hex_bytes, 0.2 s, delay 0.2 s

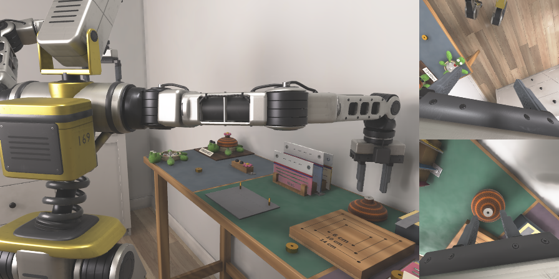R 417 304 743, 0 100 0, 99 0 -16, 45. L -386 66 1132, 0 100 0, -99 0 17, 110. Base. Camera 383, 0 23 97, 100 0 0

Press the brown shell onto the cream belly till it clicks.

7FE7F7875800800800978800800800800800800000800800800
